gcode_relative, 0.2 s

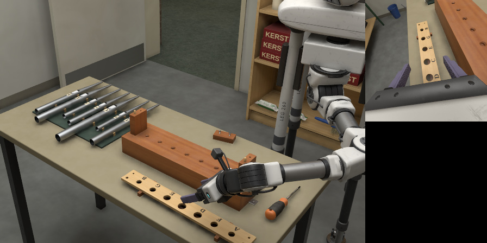R 785 -242 102, -18 -76 -62, -97 23 0, 84. Base. Camera 1710 154 933, -78 -37 -51, -44 90 1

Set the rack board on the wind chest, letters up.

G91 G1 X-0.5 Y-1.7 Z-3.2
